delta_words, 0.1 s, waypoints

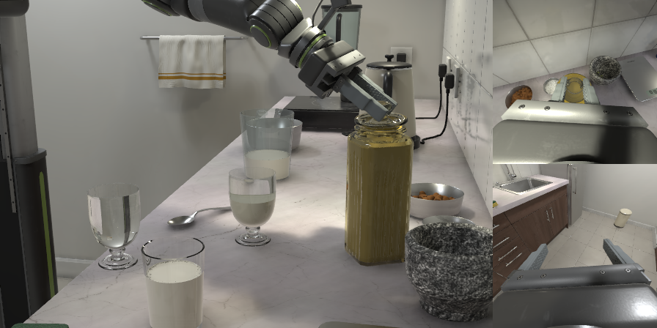R -1021 183 951, 25 38 -89, -94 -11 -31, 110. L 196 152 911, 73 59 -36, -51 10 -85, 30. Camera 382, 0 25 97, 100 1 0

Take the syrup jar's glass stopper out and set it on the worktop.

R right 0 tipaway 0 L left 3 up 18 away 7 tipaway 0 close 30
